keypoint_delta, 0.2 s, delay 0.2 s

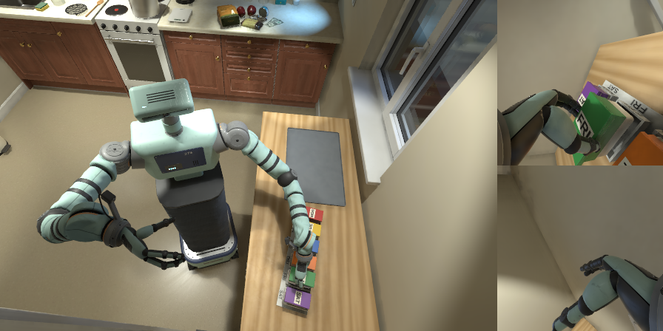R -154 584 187, 92 24 32, 36 -15 -92, 81, tips 13 -10 103, 18 89 104, 3 90 105. L 243 1163 212, 27 96 -9, 29 0 96, 51, tips 12 -6 104, 17 -70 105, 4 -70 105. Base. Camera 1279, 2 83 55, 100 -2 0

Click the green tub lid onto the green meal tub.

R500500500500500501500500501 L499511499498500486507500515t503463492i500522496m500513497 B500500500
